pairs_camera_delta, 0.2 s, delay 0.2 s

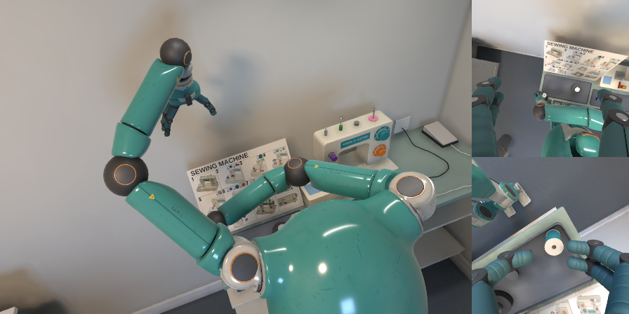R -21 376 1190, 17 74 65, -96 -2 27, 40, tips 0 -29 130, 12 28 130, -12 28 131. L -135 -107 971, 2 57 82, 89 -38 24, 126, tips 0 75 145, 12 -74 147, -12 -74 147. Base. Camera 1136, -17 -74 -65

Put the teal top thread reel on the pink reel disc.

R: position x=-1 y=+2 z=+3 grip=-1 thumb thumb_x=+0 thumb_y=+0 thumb_z=+0 index index_x=+0 index_y=+0 index_z=+0 middle middle_x=+0 middle_y=+0 middle_z=+0 | L: position x=+0 y=+0 z=+0
